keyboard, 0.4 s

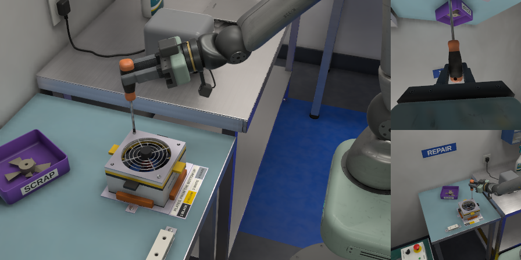R -136 544 814, -97 23 -13, 14 1 -99, 30. Base. Camera 1586, 0 65 76, 100 0 0

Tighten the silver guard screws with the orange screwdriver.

> r1 q3 x30
